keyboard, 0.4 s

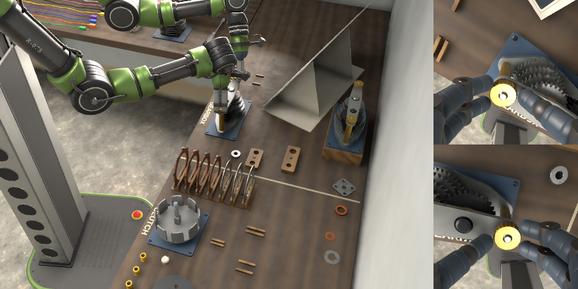R 4 915 1045, 0 100 -3, -3 -3 -100, 24, tips 0 -21 145, 12 21 147, -12 19 147. L 60 916 1197, -2 100 3, 16 3 -99, 24, tips 0 21 145, 12 -20 147, -12 -21 147. Base. Camera 1863, -1 72 69, 100 1 0

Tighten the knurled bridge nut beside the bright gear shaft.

R> f3 s2 q47 z6 thumb 0 -2 1 middle 0 3 0 L> d1 f3 w2 q46 z5 thumb 0 1 0 index 0 -2 0
